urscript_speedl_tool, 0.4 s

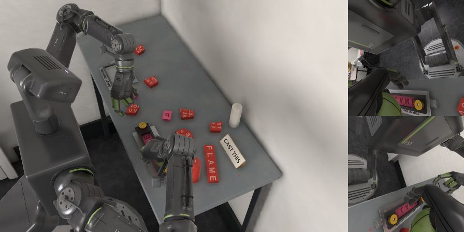R -42 956 611, 20 96 18, -85 8 52, 73, tips 15 2 125, 24 91 126, 6 91 125, -10 40 66, -22 39 60. L -161 960 875, 33 94 5, 48 -22 85, 73, tips 15 -3 125, 24 -90 126, 6 -91 126, -10 -40 66, -21 -40 59. Base. Camera 1116, 0 76 65, 100 0 0

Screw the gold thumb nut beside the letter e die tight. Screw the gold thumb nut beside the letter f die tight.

speedl(in_tool([0.008, -0.005, -0.007, -0.01, 0.08, 0.06]), a=5) # right
rq_move(60) # right
set_thumb([0.000, 0.000, 0.000]) # right
set_index([0.000, 0.000, 0.000]) # right
set_middle([0.000, 0.000, 0.000]) # right
set_ring([0.000, 0.000, 0.000]) # right
set_little([0.000, 0.000, 0.000]) # right
speedl(in_tool([0.009, 0.001, -0.015, 0.02, 0.03, -0.09]), a=5) # left
rq_move(61) # left
set_thumb([0.000, 0.000, 0.000]) # left
set_index([0.000, 0.000, 0.000]) # left
set_middle([0.000, 0.000, 0.000]) # left
set_ring([0.000, 0.000, 0.000]) # left
set_little([0.000, 0.000, 0.000]) # left
set_base([0.000, 0.000, 0.000])
